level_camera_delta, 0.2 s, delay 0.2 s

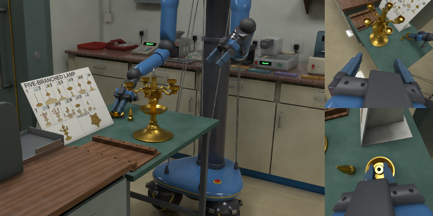R -221 642 2104, -35 71 -62, -87 0 49, 27. L 241 348 1927, -67 71 -24, -33 1 94, 94. Base. Camera 673, 1 28 96, 100 -2 0

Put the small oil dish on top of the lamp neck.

R502475499500499500473 L500500500 B500500500
